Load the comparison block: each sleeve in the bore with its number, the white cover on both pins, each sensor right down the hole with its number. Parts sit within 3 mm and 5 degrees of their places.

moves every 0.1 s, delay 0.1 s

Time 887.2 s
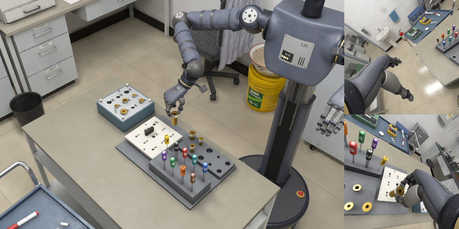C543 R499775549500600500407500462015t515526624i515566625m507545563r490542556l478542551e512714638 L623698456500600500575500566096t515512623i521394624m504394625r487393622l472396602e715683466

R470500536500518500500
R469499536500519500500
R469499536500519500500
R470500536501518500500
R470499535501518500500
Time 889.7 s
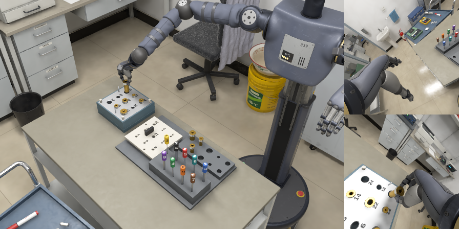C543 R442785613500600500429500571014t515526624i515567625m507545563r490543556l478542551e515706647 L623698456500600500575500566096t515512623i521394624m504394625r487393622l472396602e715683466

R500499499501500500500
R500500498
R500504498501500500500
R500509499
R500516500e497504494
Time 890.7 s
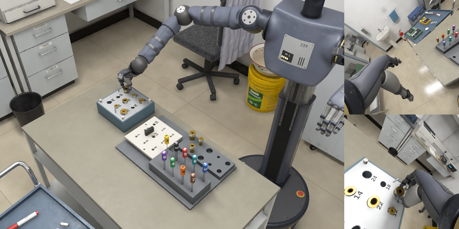C543 R442797613500600501429499571014t515526624i515567625m507545563r489543556l478542551e514712643 L623698456500600500575500566096t515512623i521394624m504394625r487393622l472396602e715683466

R501503500t500503499i500497499
R500501500t500499500i500501500
Rt500498500i500502500
Rt500497500i500503500
Rt500496500i500504500
Rt500495500i500505500m500499505r500499502l500499504
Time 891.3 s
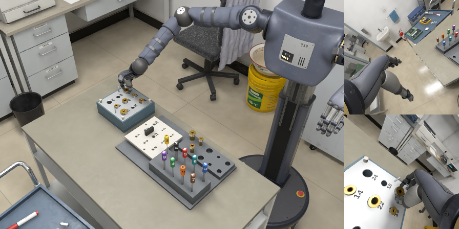C543 R442798613500600501429499571019t515523624i515570625m507545563r489543556l478542551e514712642 L623698456500600500575500566096t515512623i521394624m504394625r487393622l472396602e715683466

Rt500497500m500498507r500498506l500499503
R501498500m500498507r500499504l501498506
R501490500m499500506l501499503
R502481499t500504501i500496500m499501505r500499505l501499505
R510475491t500503500m500501503
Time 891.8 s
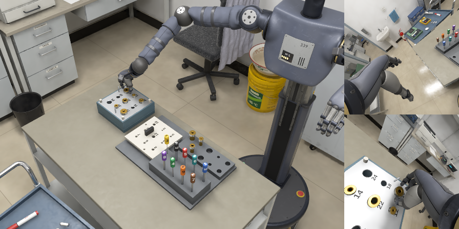C543 R442795613499600501429499571024t515520624i515574625m506543572r490541561l478539556e514710644 L623698456500600500575500566096t515512623i521394624m504394625r487393622l472396602e715683466

R518475483500498500500t500508499i501492499m500501499r500500502l501500501
R519483482500491500500t500501500i500499500m500500501r500500502l500500501
R517493484500485500500t500505499i500495499m499500500r501500500l500500499
R520499482500482499500t500499501i500501501m500500502r500500501l500500501
R524500479500482499500t500502500i500496500m500501500l501500500
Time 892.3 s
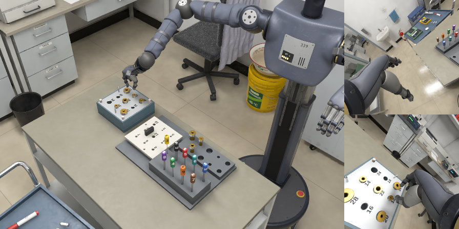C543 R451786605499600502419498559015t515526624i515568625m506543574r490540565l478539559e516703649 L623698456500600500575500566096t515512623i521394624m504394625r487393622l472396602e715683466

R528501475500482499500t500498501i500502501m500500501l500500501
R530501473500482500500i500501500
R531501472499482500500
R531502472499482499500
R530502472500482499500
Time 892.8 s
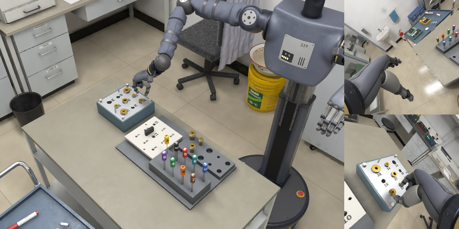C543 R467787591499600501404499529017t515524625i516569626m506543575r490540566l478539560e517701651 L623698456500600500575500566096t515512623i521394624m504394625r487393622l472396602e715683466

R530501472500482500500
R530501472500482500500
R531501472500482499500
R531502472500482499500
R530502472499482500500
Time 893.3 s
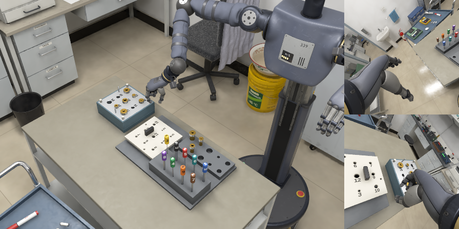C543 R483787576499600501400499495017t515524625i516569626m506543575r490540566l478539560e516704649 L623698456500600500575500566096t515512623i521394624m504394625r487393622l472396602e715683466

R530501472499482500500
R531501472500482499500
R531501472500482499500
R530501472499482500500
R530501472499482500500e496511488
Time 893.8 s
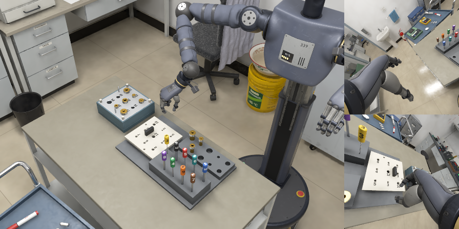C543 R500788561499600501408500462017t515524625i516569626m506543575r490540566l478539560e515711645 L623698456500600500575500566096t515512623i521394624m504394625r487393622l472396602e715683466

R530501472500482500500
R530501472500482499500
R531502473500482499500
R530501473500482500500
R528501474500482500500
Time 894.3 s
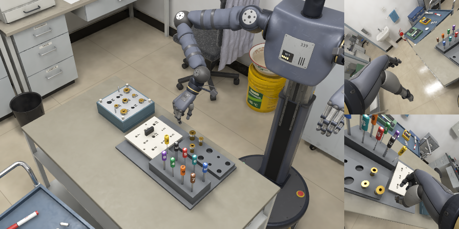C543 R517789546500600501426500433017t515524625i516569626m506543575r490540566l478539560e513719637 L623698456500600500575500566096t515512623i521394624m504394625r487393622l472396602e715683466

R523501479499482499500
R517502484499483499500
R518506484500487500500
R521510482500491500500
R516515485
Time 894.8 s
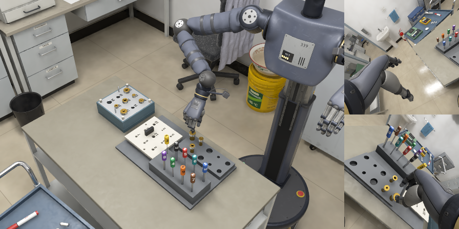C543 R529791535500600500448500414017t515524625i516569626m506543575r490540566l478539560e513726630 L623698456500600500575500566096t515512623i521394624m504394625r487393622l472396602e715683466

R510517491
R504513497
R501507500
hold
R500501500
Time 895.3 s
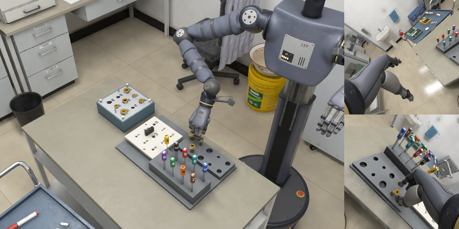C543 R532797532500600500450500413017t515524625i516569626m506543575r490540566l478539560e515731627 L623698456500600500575500566096t515512623i521394624m504394625r487393622l472396602e715683466

hold
hold
hold
hold
R500507501
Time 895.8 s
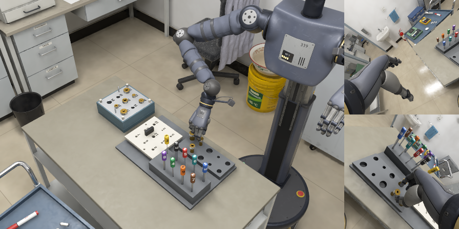C543 R532797532500600500450500413017t515524625i516569626m506543575r490540566l478539560e515731627 L623698456500600500575500566096t515512623i521394624m504394625r487393622l472396602e715683466

R500513501t500505500i499495500
R501511500t500512500i500489500
R500505500t500506499i500495499m500500499l501500499e499499498
R500502500t500501500i500496500m500501500l501500500
Rt500505498i501493498m500500499l500500499
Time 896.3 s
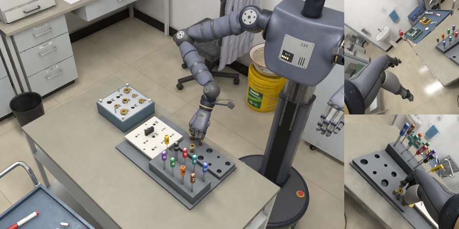C543 R532801532500600500450500413009t515530625i515563626m506544574r490540566l479539559e515732626 L623698456500600500575500566096t515512623i521394624m504394625r487393622l472396602e715682466

Rt501511497i502488497m500500497r500500497l500500498
Rt502516495i503485495
Rm500500497r500500497l501501497
Rm500500497r500500497
R500499500m500500497l501501498
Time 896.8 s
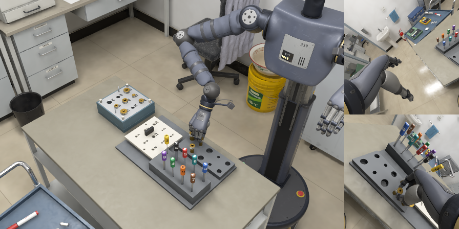C543 R533802532500600500450500414006t515531624i516562626m506544570r490540562l479540556e515732626 L623698456500600500575500566096t515512623i521394624m504394625r487393622l472396602e715683466

R500496500i501485495m500500497r500500497l500500498
R500488500
R499477500m500500497r500501497l500500498
R496463503
R490454506m500500497r500501498l500501498
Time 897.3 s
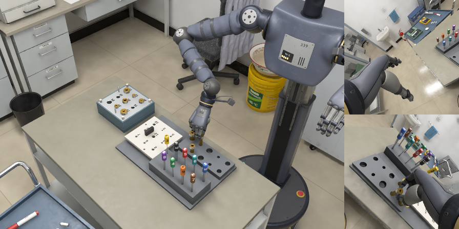C543 R532792532500600500450500414007t515531624i515561626m506544566r490541558l478540553e513728628 L623698456500600500575500566096t515512623i521394624m504394625r487393622l472396602e715683466

R478459515
R468469522500502500500m500501498r500501498l500501498
R467480523500509499500
R470488520500515499500
R470493519500518500500
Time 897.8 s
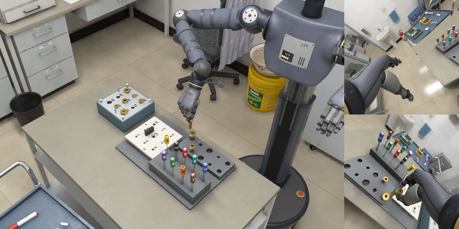C543 R517777542501600500440500420007t515531624i515561626m506545563r490542556l478541551e513713639 L623698456500600500575500566096t515512623i521394624m504394625r487393622l472396602e715683466

R467495521500519501500
R462497525500519500500
R458498528501519500500
R455499530501518500500
R454500531500518500500
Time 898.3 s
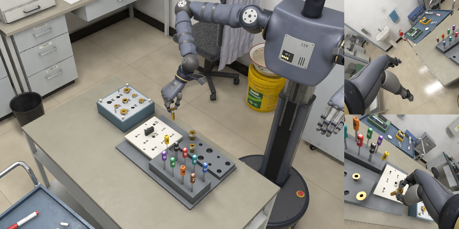C543 R496776556501600500416501446007t515531624i515561626m506545563r490542556l478541551e515704647 L623698456500600500575500566096t515512623i521394624m504394625r487393622l472396602e715683466

R453500531500518501500
R454500531500518501500
R454500531500518500500
R454500531500518500500
R457500528500518501500
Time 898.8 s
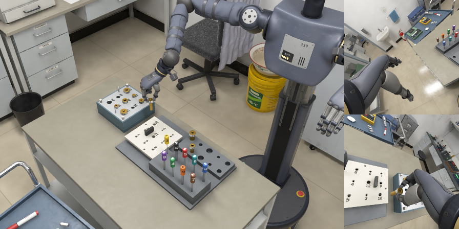C543 R470776572501600500403500477007t515531624i515561626m506545563r490542556l478541551e517699651 L623698456500600500575500566096t515512623i521394624m504394625r487393622l472396602e715683466

R462502525501517501500
R467505522501514500500
R471509519500511500500
R480515513500506501500
R490518507
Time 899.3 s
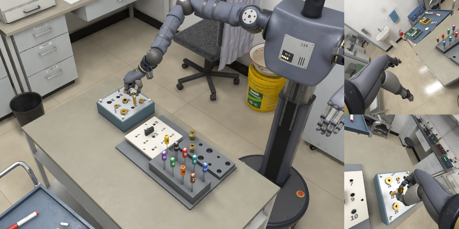C543 R453780583500600500400500500007t515531624i515561626m506545563r490542556l478541551e516702649 L623698456500600500575500566096t515512623i521394624m504394625r487393622l472396602e715683466

R496514503
R499507501
R501502500
hold
R501500500
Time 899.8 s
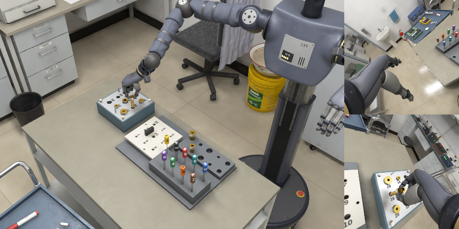C543 R452785584500600500400500500007t515531624i515561626m506545563r490542556l478541551e516704648 L623698456500600500575500566096t515512623i521394624m504394625r487393622l472396602e715683466

hold
hold
hold
R500503499
R500508498501500501500
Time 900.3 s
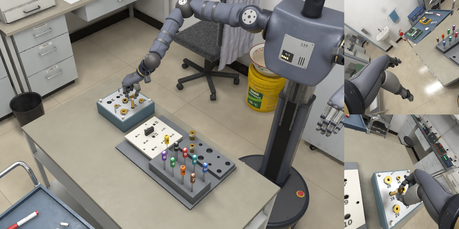C543 R452785584500600500400500500007t515531624i515561626m506545563r490542556l478541551e515704648 L623698456500600500575500566096t515512623i521394624m504394625r487393622l472396602e715682466

R500515499
R500521500e497508493
R500523500e498508494
R500520500e498508494
R501515501
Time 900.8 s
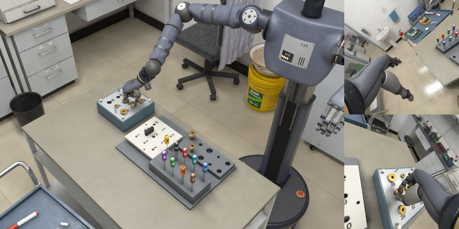C543 R452796583499600501400499500007t515531624i515561626m506545563r490542556l478541551e514709644 L623698456500600500575500566096t515512623i521394624m504394625r487393622l472396602e715683466

R500507500t502511497i502489496r500501500
R500503500t501504499i501496499
Rt500499500i500501500r500499500
R500501500t500498500i500502500r500499500
Rt500497500i499503500
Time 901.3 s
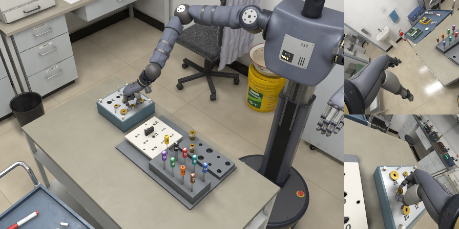C543 R452798583499600501400499500010t515529624i515563626m506545563r490542556l478541551e514710644 L623698456500600500575500566096t515512623i521394624m504394625r487393622l472396602e715683466

Rt500496500i499504500
Rt500495500i500506500m500500502r500500503l500500503
Rt500497500i500504500m500497505r500499503l500499503
Ri500503500m500500505r500499507l501498506
R501495500m500500506l501499504
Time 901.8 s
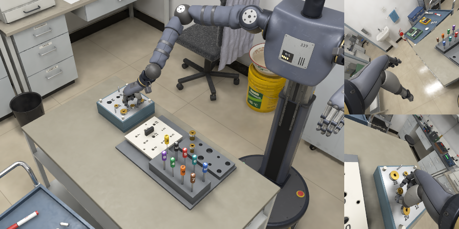C543 R452798583499600501400499500017t515525624i515569626m506543568r490541560l478540555e514710643 L623698456500600500575500566096t515512623i521394624m504394625r487393622l472396602e715683466

R501485500i500500499m500500502l500500503
R504476496t500499500i500500499m500500502r500500502l500500502
R513473488500498500500m500500502r500500502
R523478480500494499500t500499500i500501500
R526487477500488500500m500500502r500500502l500500501
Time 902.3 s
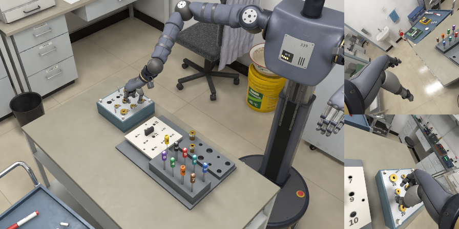C543 R457788579499600501400499496018t515524624i515570625m506543572r490541565l478540558e515706646 L623698456500600500575500566096t515512623i521394624m504394625r487393622l472396602e715683466

R529496473500483500500m500500502
R535501468500482499500m500500502
R540503464500482499500l501499501
R541503463500482499500
R541502463500482499500
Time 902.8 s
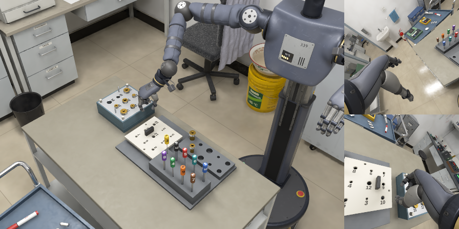C543 R477787562499600501407500464019t515524624i515571625m506543574r490540566l479539560e514708644 L623698456500600500575500566096t515512623i521394624m504394625r487393622l472396602e715683466

R541502463499482500500
R541502463499482500500
R541503464500482499500e495515482
R541503463500482499500e495516479
R540502463500482500500e496517477
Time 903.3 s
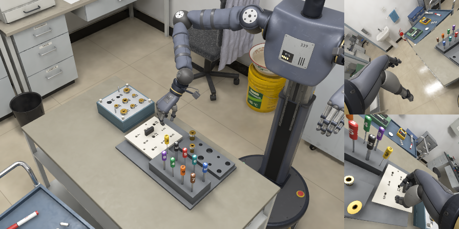C543 R499788542500600500424500435019t515524624i515571625m506543574r490540566l479539560e512717635 L623698456500600500575500566096t515512623i521394624m504394625r487393622l472396602e715683466

R539502465500482500500
R536502468500482499500
R532504472499484499500
R527507475499487500500
R522512480500491500500
